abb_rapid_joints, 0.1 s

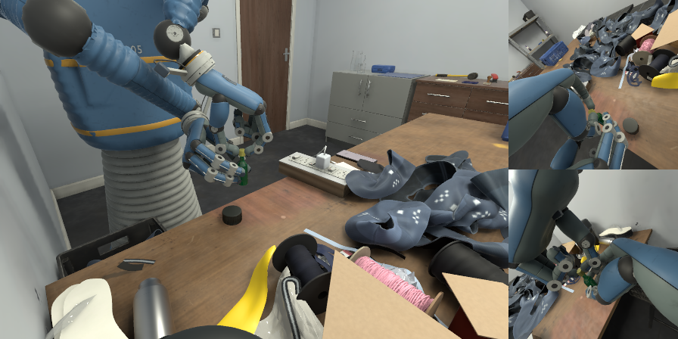R joints 80 -4 51 104 22 109 32, 623 60 108, 80 37 -47, 42 -91 0, 19, tips 27 51 198, 42 96 200, 11 95 199, -19 68 91. L joints 123 -11 34 102 94 61 -30, 632 70 156, 3 2 -100, -63 -78 -4, 2, tips 30 -54 175, 33 -92 178, 11 -72 101, -19 -69 90. Torso joints 327. Camera 1138 -319 429, -68 58 -45, 65 76 -1
T_ROB_R: MoveAbsJ [79.6,-3.9,50.9,103.5,22.0,109.1,32.4], vmax, fine, tool0;
T_ROB_R: g_MoveTo 19.1;
T_ROB_R: Set_thumb [26.7,50.5,197.6];
T_ROB_R: Set_index [41.9,95.9,199.7];
T_ROB_R: Set_middle [11.2,95.1,199.1];
T_ROB_R: Set_ring [-18.5,68.3,90.6];
T_ROB_L: MoveAbsJ [122.6,-11.0,34.0,102.1,94.2,60.9,-30.1], vmax, fine, tool0;
T_ROB_L: g_MoveTo 1.5;
T_ROB_L: Set_thumb [30.4,-54.4,175.4];
T_ROB_L: Set_index [33.0,-91.9,178.2];
T_ROB_L: Set_middle [10.9,-71.8,101.3];
T_ROB_L: Set_ring [-19.1,-69.2,90.1];
Set_torso [326.8];

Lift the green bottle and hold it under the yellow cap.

T_ROB_R: g_MoveTo 4.3;
T_ROB_R: Set_thumb [29.8,81.2,187.6];
T_ROB_R: Set_index [39.3,80.2,194.4];
T_ROB_R: Set_middle [9.9,81.9,192.8];
T_ROB_R: Set_ring [-18.5,67.6,90.8];
T_ROB_L: g_MoveTo 0.0;
T_ROB_L: Set_thumb [31.6,-60.5,173.3];
T_ROB_L: Set_index [34.0,-86.2,176.0];
T_ROB_L: Set_middle [10.9,-71.2,101.7];
T_ROB_L: Set_ring [-19.1,-69.3,90.1];
